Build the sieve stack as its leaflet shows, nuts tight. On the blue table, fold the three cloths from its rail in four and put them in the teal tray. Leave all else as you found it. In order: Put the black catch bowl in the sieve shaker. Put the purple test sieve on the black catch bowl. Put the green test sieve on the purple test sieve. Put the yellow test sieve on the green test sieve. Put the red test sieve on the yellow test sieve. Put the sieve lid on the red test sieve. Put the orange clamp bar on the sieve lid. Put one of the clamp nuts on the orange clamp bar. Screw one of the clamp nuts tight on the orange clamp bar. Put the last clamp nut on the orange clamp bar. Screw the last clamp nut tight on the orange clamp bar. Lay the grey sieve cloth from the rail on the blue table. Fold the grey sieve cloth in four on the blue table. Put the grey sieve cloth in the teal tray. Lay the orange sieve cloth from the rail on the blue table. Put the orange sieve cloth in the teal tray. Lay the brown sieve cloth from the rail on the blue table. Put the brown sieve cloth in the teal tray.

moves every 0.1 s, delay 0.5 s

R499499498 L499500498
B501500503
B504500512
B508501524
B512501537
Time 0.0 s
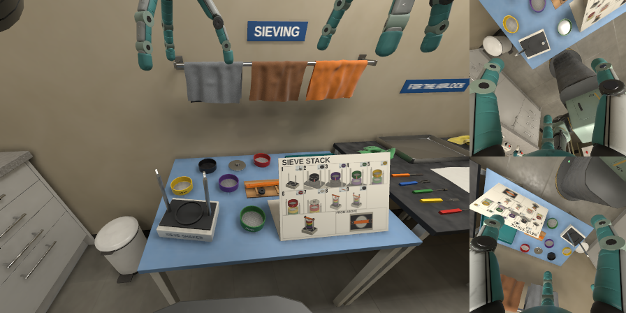C535 R552501323500600500400500495142t500418647i571541647m429541647e579476267 L477507339500600500600500505142t500582647i571459647m429459647e454486284 E497534

B516502549
B519502559
B522503567
B524503574
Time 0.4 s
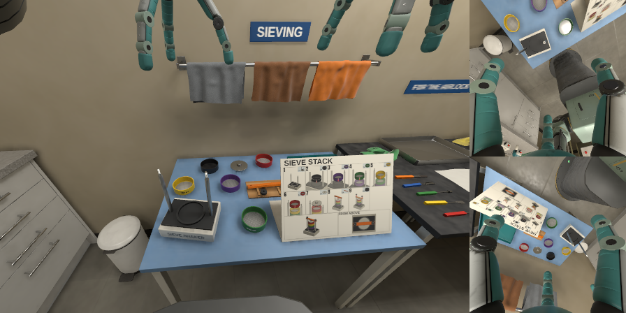C535 R552501323500600500400500495142t500418647i571541647m429541647e578476268 L477506340500600500600500505142t500582647i571459647m429459647e454486286 E497534

B525503579
L498499496 B526503582
B526504582
B526504581
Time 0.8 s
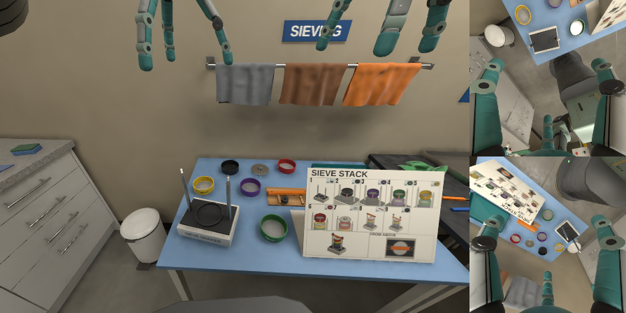C535 R551501323500600500400500495142t500418647i571541647m429541647e578476268 L477507340500600500600500505142t500582647i571459647m429459647e454486285 E497534

B525503578
B523503573
B521503565
B518502556
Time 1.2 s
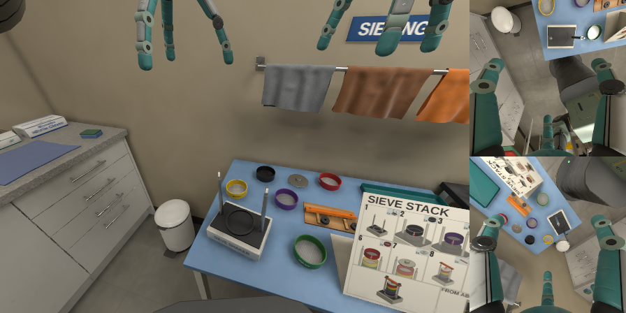C535 R551501323500600500400500495142t500418647i571541647m429541647e579476267 L477506339500600500600500505142t500582647i571459647m429459647e454486284 E497534

B515501546
B511501535
B507501522
hold
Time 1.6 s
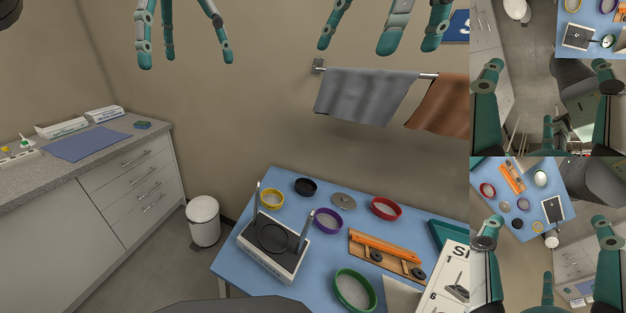C535 R552501322500600500400500495142t500418647i571541647m429541647e579476266 L477507339500600500600500505142t500582647i571459647m429459647e454485283 E497534

hold
hold
hold
hold
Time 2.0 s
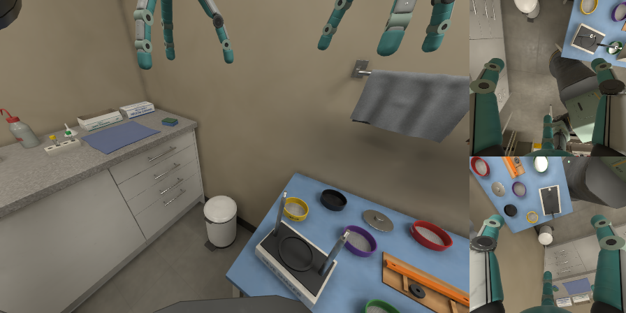C535 R552501322500600500400500495142t500418647i571541647m429541647e579476266 L478506339500600500600500505142t500582647i571459647m429459647e454485283 E497534

hold
hold
hold
hold
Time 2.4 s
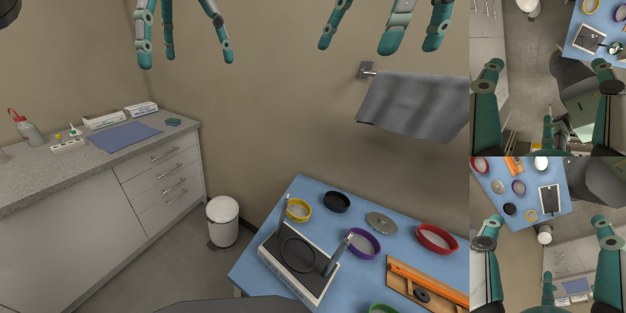C535 R552501322500600500400500495142t500418647i571541647m429541647e579476267 L477506339500600500600500505142t500582647i571459647m429459647e454485285 E497534

hold
hold
hold
E498500
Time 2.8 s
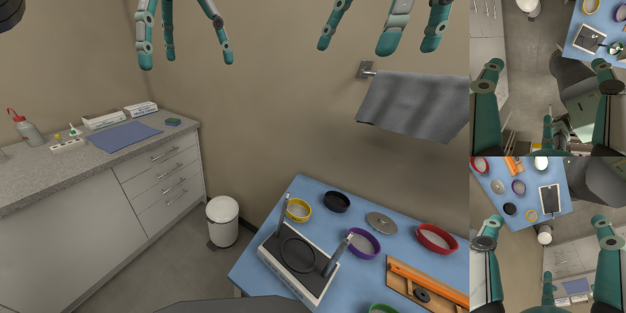C535 R552501323500600500400500495142t500418647i571541647m429541647e579476267 L477507339500600500600500505142t500582647i571459647m429459647e454486284 E497534

E483503
E454509
E418516
E386522
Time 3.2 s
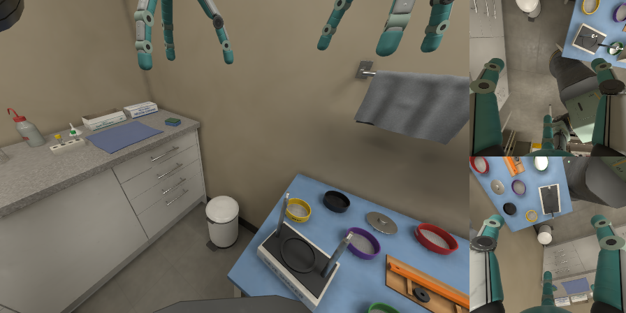C535 R552501323500600500400500495142t500418647i571541647m429541647e579476267 L477506339500600500600500505142t500582647i571459647m429459647e454486284 E497534

E367526
E364527
E377524
E405518
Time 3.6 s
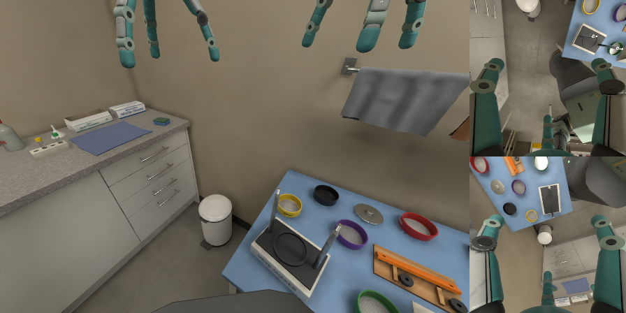C536 R538500329500600500402500481142t500418647i571541647m429541647e573475278 L462506335500600500598500520142t500582647i571459647m429459647e447485277 E489536

E442511
hold
hold
hold
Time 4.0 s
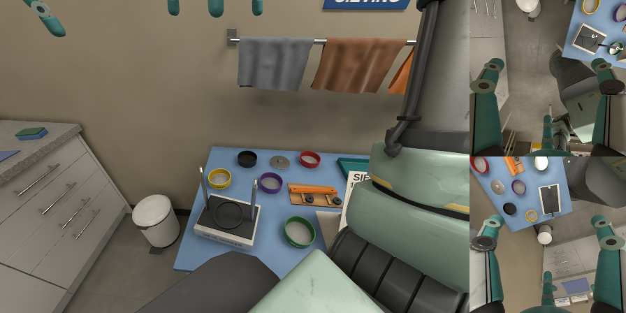C543 R480498334500600500426500433142t500418647i571541647m429541647e536473309 L412504300500600500574500568142t500582647i571459647m429459647e429483243 E458542

hold
hold
hold
R501508503500499500500
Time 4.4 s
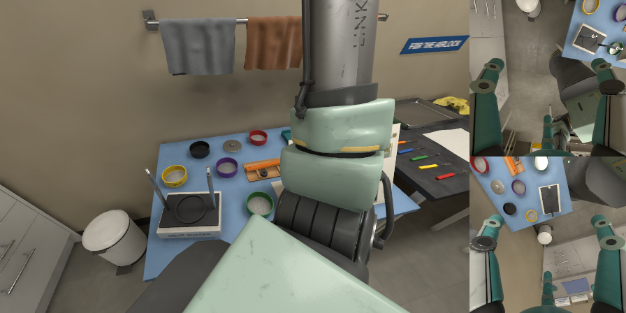C545 R459497328500600500441500419142t500418647i571541647m429541647e520472315 L399503281500600500559500581142t500582647i571459647m429459647e427482229 E446544

R501518508500497500500t500501500i499500500m501500500e502514526
R500531516500495500500t500504501i494497502m506497502e505522539
R500539522500494500500t500501500i499500500m501500500
R500544526500493500500t500505501i494496502m506496502
R501546526500492500500t500499499i501500499m499500499
R500546524500492500500t500503501i496497501m504497501
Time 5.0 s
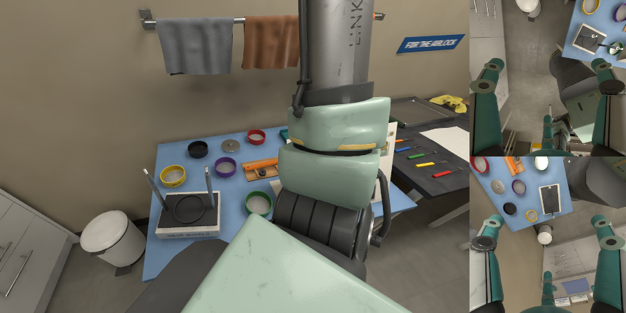C545 R459500330500600500442500419142t500418647i571541647m429541647e520474318 L399503281500600500559500581142t500582647i571459647m429459647e427482229 E446544

R500546524500492501500t500499500i502501499m498501499
R500545524500493501500t500499500i502501499m498501499
R500546525500493501500t500499499i502501499m498501499
R500546525500493500500t500504500i496498501m504498501
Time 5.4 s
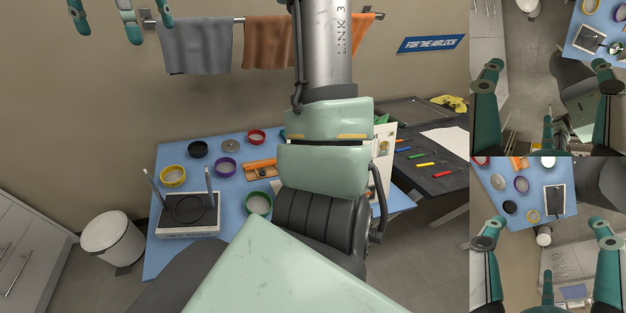C545 R459514338500600500449500414137t500422647i566538648m434538648e523483331 L399503281500600500559500581142t500582647i571459647m429459647e427482228 E446544

R500546525501492500500t500501500i501500500m499500500
R500545525501492500500i501500499m499500499
R500546524501493500500t500500499
R500546524500493500500t500505501i494497502m506497502
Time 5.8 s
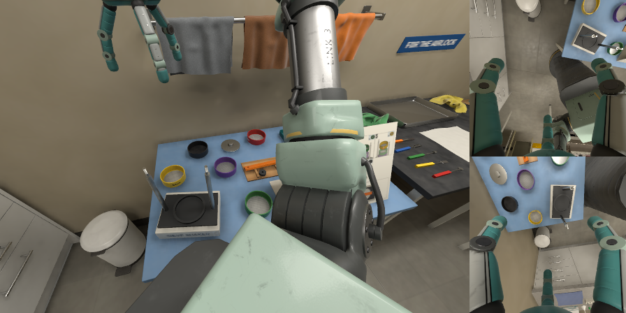C545 R459531347500600500457500410140t500421647i567539647m433539647e526492342 L399503281500600500559500581142t500582647i571459647m429459647e427482228 E446544

R500546524500493500500t500501500i499500500m501500500
R500546524500492500500
R500547523500492500500i503502499m497502499
R500547523501492500500t500504501i495497502m505497502
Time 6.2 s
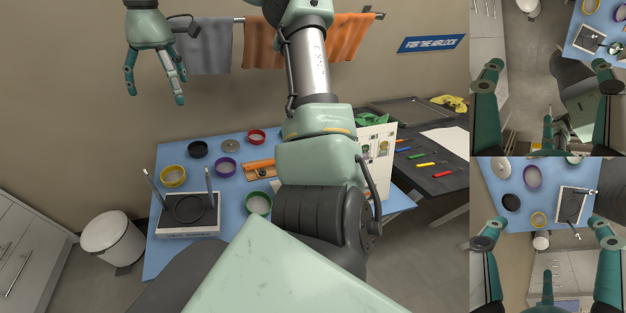C545 R458547356500600500465500406138t500423647i567538647m433538647e527502350 L399503281500600500559500581142t500582647i571459647m429459647e427482228 E446544

R500547523501493501500t500501499i499499499m501499499
R500546523501493501500t500507501i491495502m509495502
R500546523500493501500t500499499i501501498m499501498
R500546523500493500500t500505501i495497501m505497501
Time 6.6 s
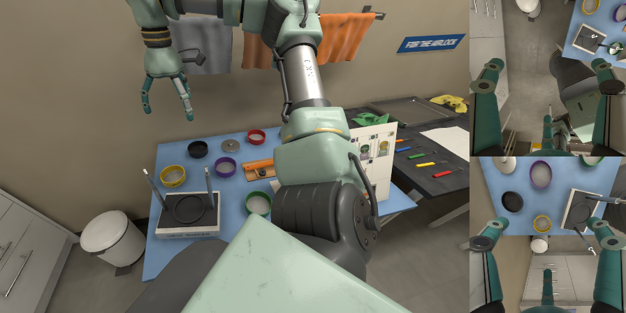C545 R458564365500600500474500403136t500424647i566538647m434538647e528512356 L399503281500600500559500581142t500582647i571459647m429459647e427482228 E446544

R500546523500493500500t500498499i503502499m497502499e491523508
R500543521501493500500i503502499
R500538518501494500500t500497499
R500529514501495500500m498501499
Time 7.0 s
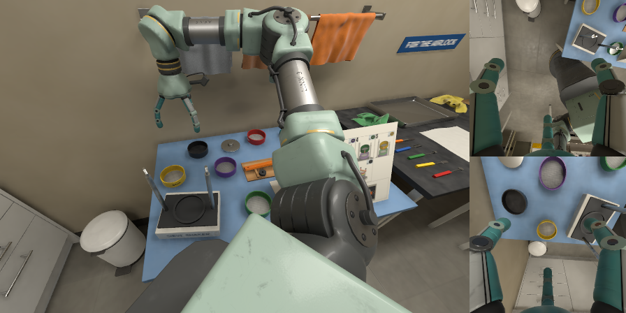C545 R458581374500600500483500401124t500429648i560535648m440535648e527521360 L399503281500600500559500581142t500582647i571459647m429459647e427482228 E446544

R500521510
R500511505500498501500
hold
hold
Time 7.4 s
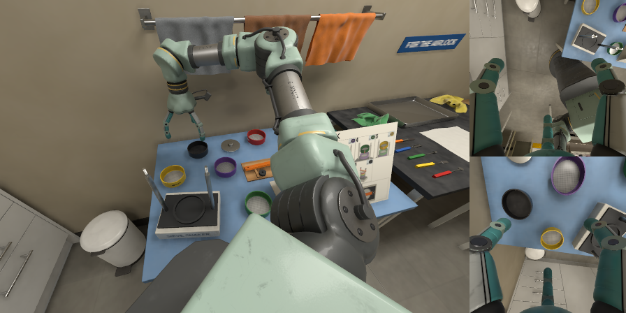C545 R458597382500600500491500400129t500427647i563536647m437536647e525529362 L399503281500600500559500581142t500582647i571459647m429459647e427482228 E446544

hold
hold
hold
R501497498
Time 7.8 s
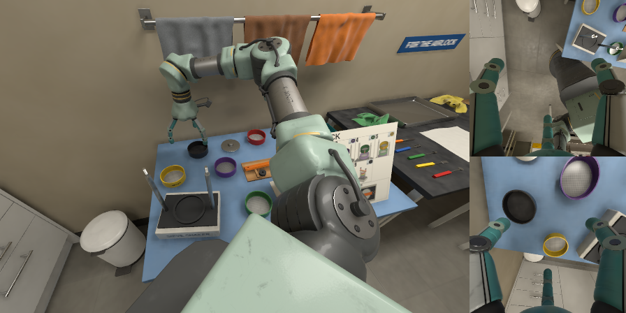C545 R458603385500600500494500400131t500427647i564537647m436537647e524532363 L399503281500600500559500581142t500582647i571459647m429459647e427482228 E446544

R501496497
hold
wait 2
R500506502501498500500
R500514507501496500500
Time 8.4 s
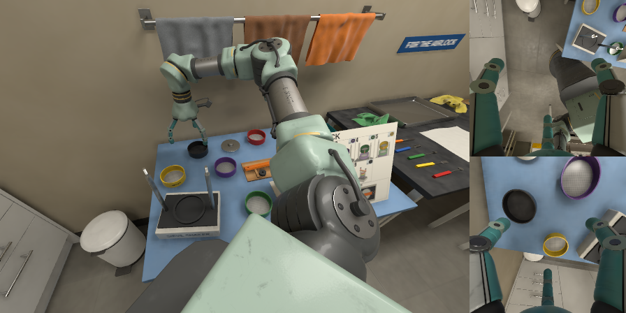C545 R458603385500600500494500400131t500427647i564537647m436537647e525532363 L399503281500600500559500581142t500582647i571459647m429459647e427482228 E446544

R499525513500494500500
R498531518500493500500t500501500i499499500m501499500
R498535520500492500500
R498537521501492500500
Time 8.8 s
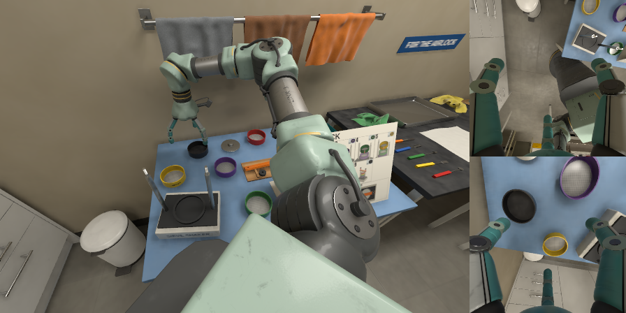C545 R458603385500600500495500400131t500427647i564537647m436537647e525532363 L399503281500600500559500581142t500582647i571459647m429459647e427482228 E446544

R499537520501492500500
R499536521501491500500t500501500i499499500m501499500
R498532524501491500500i499500500m501500500
R497528528500491500500
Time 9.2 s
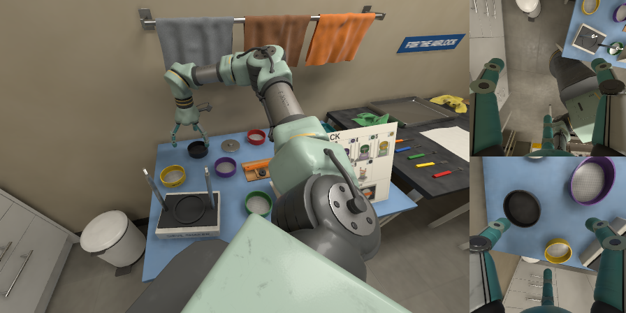C545 R457613391500600500503500400129t500428647i563536647m437536647e521538364 L399503281500600500559500581142t500582647i571459647m429459647e427482228 E446544

R497526527501493500500t500506501i492496501m508496501
R498524522501495500500t500503500i497498500m503498500
R499522513t500507501i491494501m510494501
R499519506t500516501i480488501m521488501
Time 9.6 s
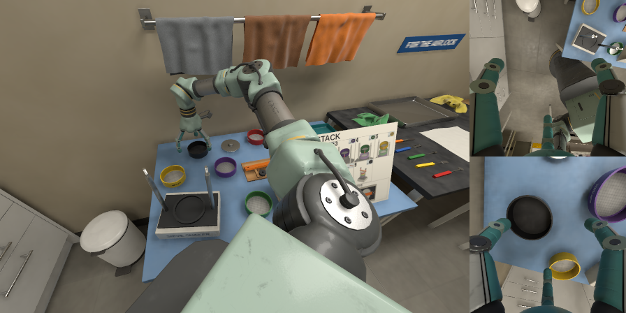C545 R457626399500600500513500401127t500429647i562535647m438535647e515546364 L399503281500600500559500581142t500582647i571459647m429459647e427482228 E446544

R500515501t500499500i498499500m502499500
R500511499t500494499i508505499m492505499
R501506498t500491499i513508498m487508498
Rt500497499i507504498m493504498
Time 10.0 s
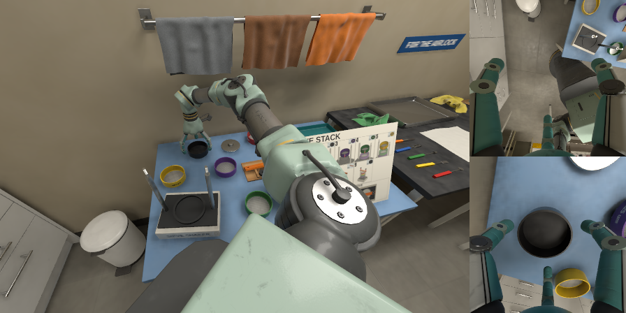C545 R456635407501600500520500402115t500433647i556533647m444532647e507554363 L399503281500600500559500581142t500582647i571459647m429459647e427482227 E446544

R501499498i502501499m497501499
hold
hold
hold
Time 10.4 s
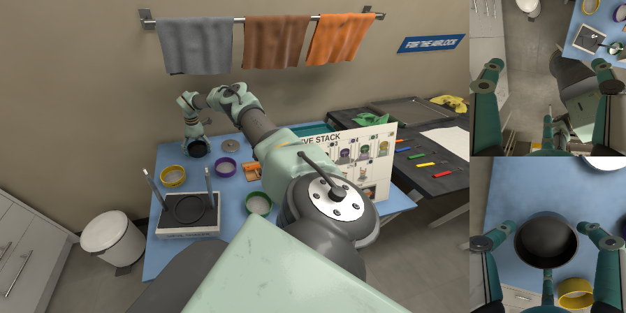C545 R455641408500600500520500402115t500433647i557533647m444533647e505558362 L399503281500600500559500581142t500582647i571459647m429459647e427482228 E446544

hold
hold
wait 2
Rt500510500i492495500m508496500
Rt500513500i489494500m511494500
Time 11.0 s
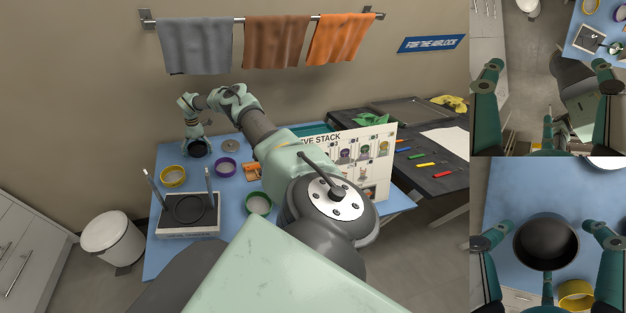C545 R455641408500600501520501402119t500433646i559534646m441534646e505558362 L399503281500600500559500581142t500582647i571459647m429459647e427482228 E446544

Rt500511500i489494500m511494500
Rt500501500i495497500m505497500
Ri494497501m506497501
Rt500505501i487492500m513492500
Rt500513500i479488498m521488498
Ri481490498
hold
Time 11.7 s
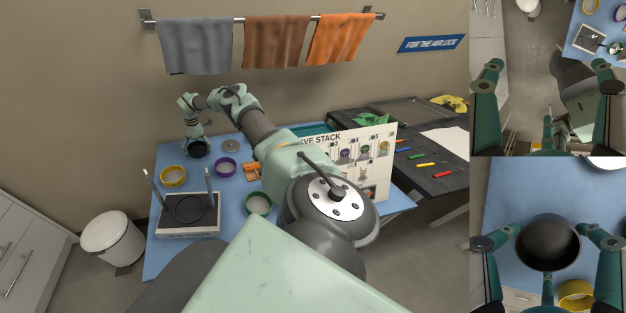C545 R455641408500600501520501402097t500444647i549528646m451528646e505558362 L399503281500600500559500581142t500582647i571459647m429459647e427482228 E446544

hold
R501487496
R502475494499499500500
R503462485499496501500
R504457474499492500500
R506456462500489500500
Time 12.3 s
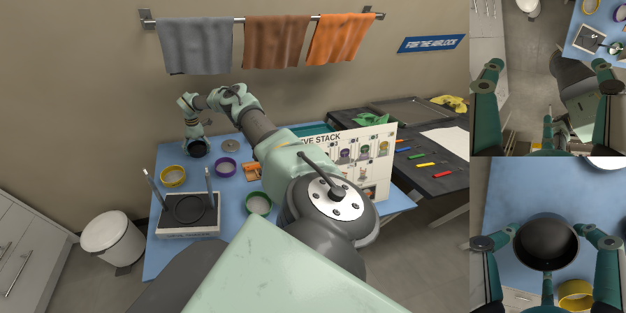C545 R455641408500600501520501402093t500443647i546526647m453526647e505558362 L399503281500600500559500581142t500582647i571459647m429459647e427482228 E446544

R506458456500486500500
R507460453500485500500
R506460454499485500500e521471498
R505458457499485500500
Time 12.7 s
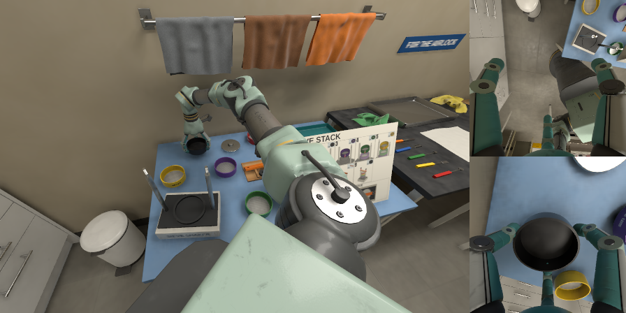C545 R456631404500600500524500403093t500443647i546526647m453526647e511551364 L399503281500600500559500581142t500582647i571459647m429459647e427481227 E446544

R505455460499485500500
R505453462499485499500
R505451463500485499500
R504451464500485500500
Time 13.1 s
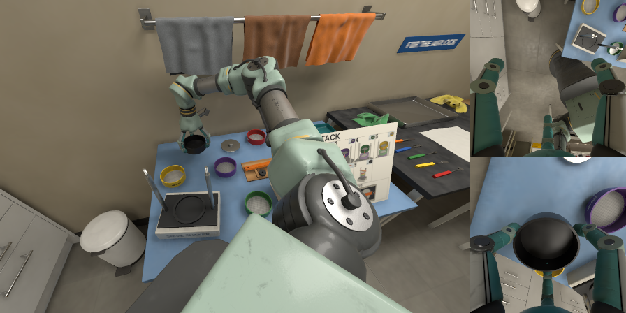C545 R458617389499600500540501408093t500443647i546526647m453526647e522540364 L399503281500600500559500581142t500582647i571459647m429459647e427482228 E446544

R504451464500485500500
R504451464499485500500
R504451464499485499500
R504454462500485499500
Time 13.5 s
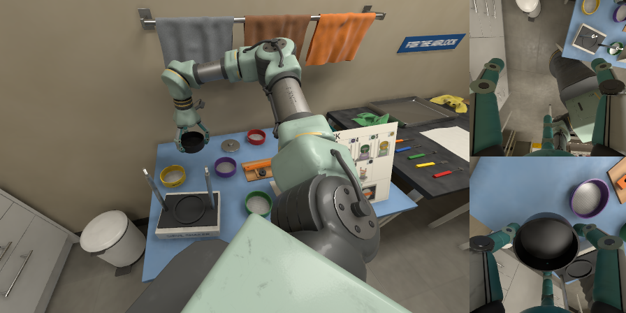C545 R460602376500600500556500417093t500443647i546526647m453526647e528530363 L399503281500600500559500581142t500582647i571459647m429459647e427482228 E446544

R504458458500485500500
R504470451500486500500
R504481446499488500500
R504492442499490499500
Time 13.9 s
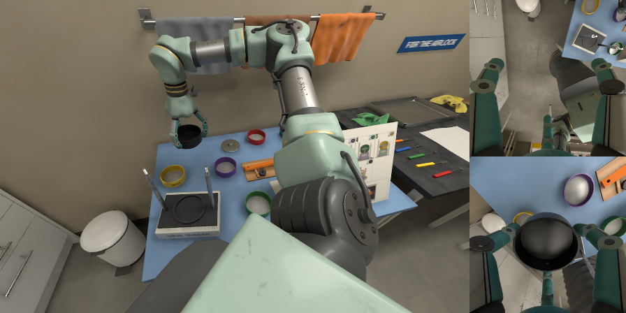C545 R461585365499600500570500429093t500443647i546526647m453526647e532521360 L399503281500600500559500581142t500582647i571459647m429459647e427482228 E446544

R504497441500491500500e489490495
R504501441500490500500
R503506443500490500500
R503521456499493500500
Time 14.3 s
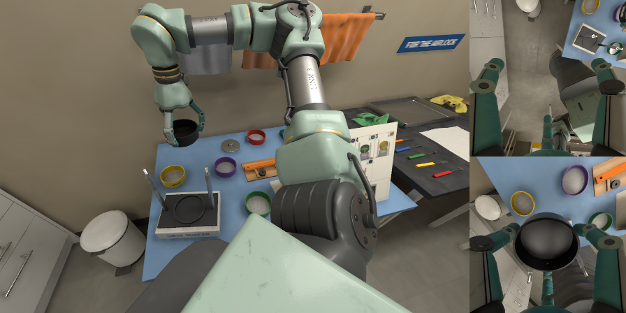C545 R462574349499600500581501442093t500443647i546526647m453526647e532515357 L399503281500600500559500581142t500582647i571459647m429459647e427482228 E446544

R502538471499496500500
R501551486
R501556494
R501557498m518489498
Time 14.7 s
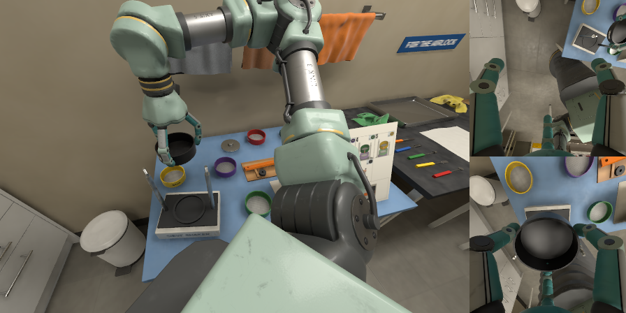C545 R463574329500600501588501452093t500443647i546526647m453526647e528511356 L399503281500600500559500581142t500582647i571459647m429459647e427482228 E446544

R501556498e485529509
R500551498
R500545497
R500535498
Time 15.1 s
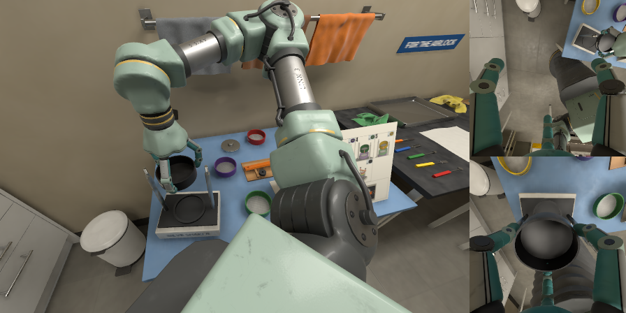C545 R464590322500600500589500455093t500443647i546526647m453526647e522518359 L399503281500600500559500581142t500582647i571459647m429459647e427482229 E446544

R501526498
R501514499
hold
hold
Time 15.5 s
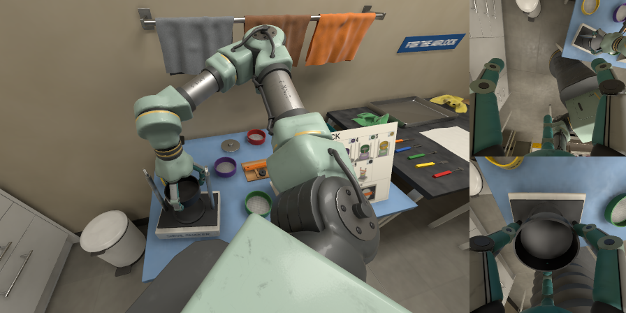C545 R464609322500600499589500455093t500443647i546526647m453526647e517528362 L399503281500600500559500581142t500582647i571459647m429459647e427482228 E446544

hold
hold
hold
hold
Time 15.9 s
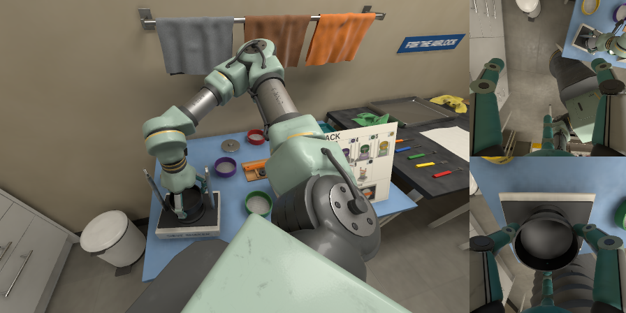C545 R464616322500600499589500455093t500443647i546526647m453526647e516533362 L399503281500600500559500581142t500582647i571459647m429459647e427482228 E446544

R500499500
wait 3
R500505498
R500511498
R500517498
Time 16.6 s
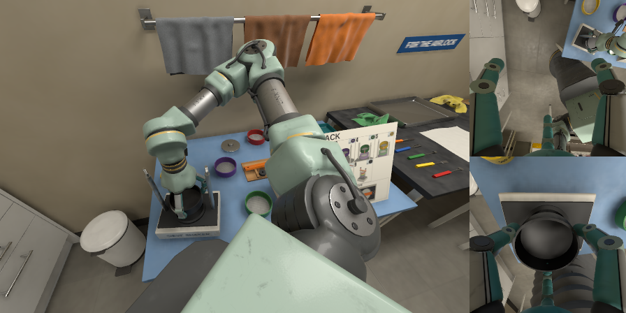C545 R464616322500600499589500455093t500443647i546526647m453526647e516533363 L399503281500600500559500581142t500582647i571459647m429459647e427482228 E446544

R500516499
R500511499
R501505499i482489498
hold
hold
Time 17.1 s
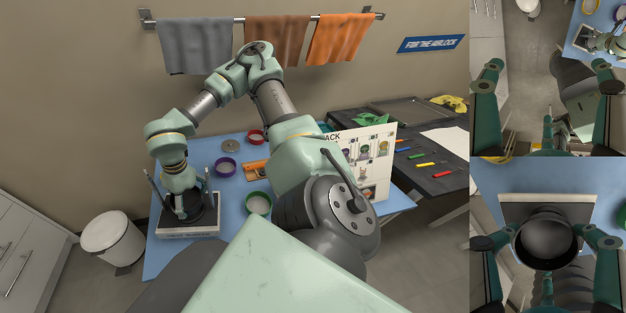C545 R464619322500600499589500455093t500443647i546526647m453526647e515535363 L399503281500600500559500581142t500582647i571459647m429459647e427482228 E446544

R500498498
hold
hold
R500499499
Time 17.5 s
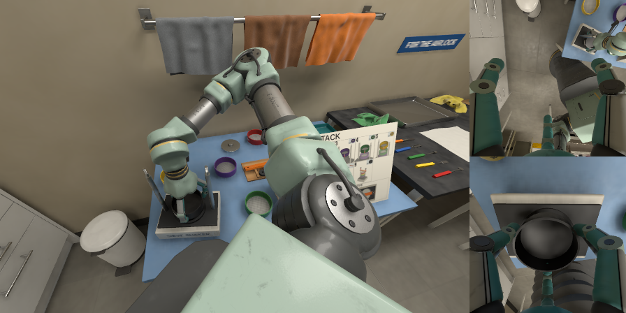C545 R464623322500600499589500455093t500443647i546526647m453526647e514537363 L399503281500600500559500581142t500582647i571459647m429459647e427482228 E446544

R500501499
R500503499
R501504498
R501504498
R500504498
R500504499
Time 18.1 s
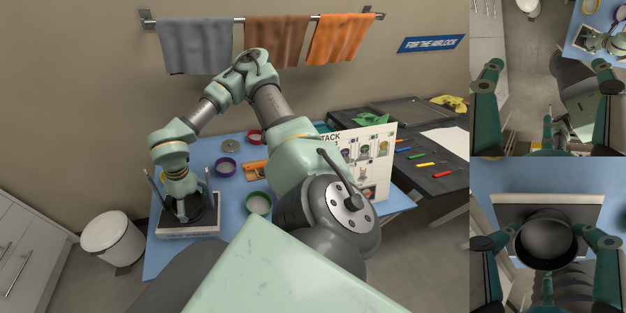C545 R464623322500600499589500455093t500443647i546526647m453526647e514537363 L399503281500600500559500581142t500582647i571459647m429459647e427482228 E446544

R500504499
R501503499
R500498499
hold
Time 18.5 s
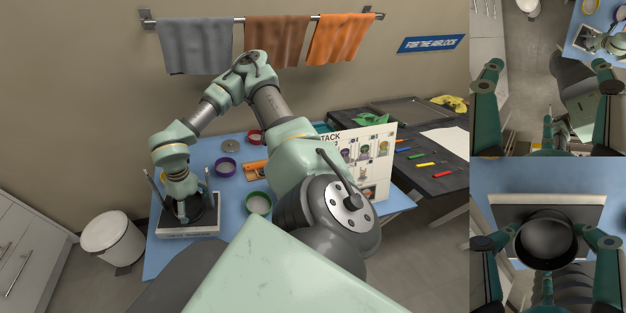C545 R464625322500600499589500455093t500443647i546526647m453526647e514539363 L399503281500600500559500581142t500582647i571459647m429459647e427482228 E446544

hold
hold
hold
hold
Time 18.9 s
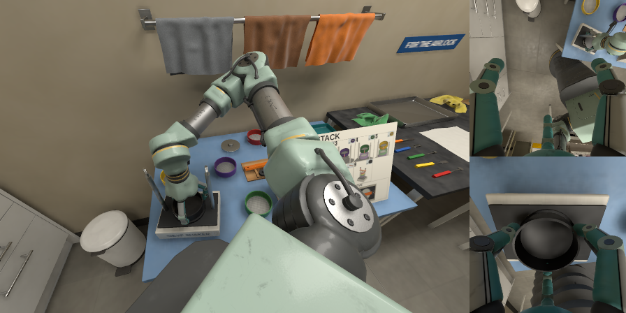C545 R463626322499600500589501455093t500443647i546526647m453526647e513539364 L399503281500600500559500581142t500582647i571459647m429459647e427482229 E446544

hold
R500500499
hold
R500501499
hold
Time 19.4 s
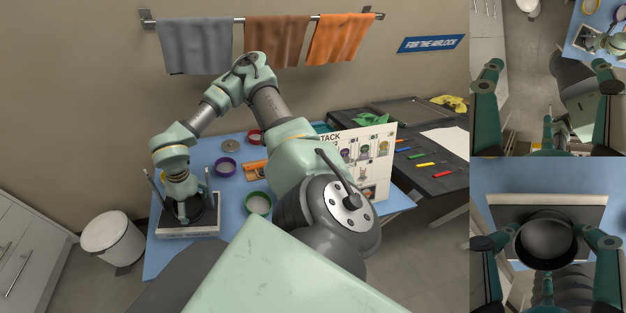C545 R463626322500600500589500455093t500443647i546526647m453526647e513539363 L399503281500600500559500581142t500582647i571459647m429459647e427482228 E446544

hold
hold
hold
R500499499500500500500
hold
hold
R500499499
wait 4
Rt500509500i487492499m514491499
